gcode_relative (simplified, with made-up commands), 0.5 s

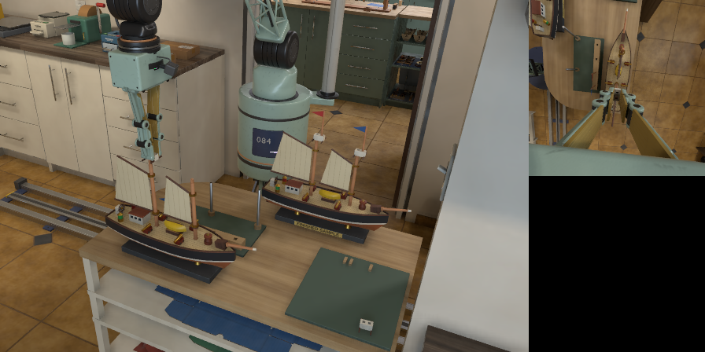R 835 -194 1123, 1 3 -100, 96 -28 0, 14. Base. Camera 1814 217 1635, -87 -12 -49, -16 99 4

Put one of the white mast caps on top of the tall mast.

G91 G1 X-0.3 Y-0.4 Z-9.4 A0.0 B0.0 C0.0 S0.0
